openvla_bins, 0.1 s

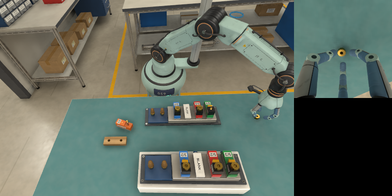R 551 76 830, 9 65 76, 97 -23 9, 37, tips 0 -26 147, 23 14 147, -23 13 147. Base. Camera 758, -8 -65 -76

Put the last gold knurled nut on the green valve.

128 128 128 128 128 128 67 128 128 128 128 128 128 128 128 128 128 128 128
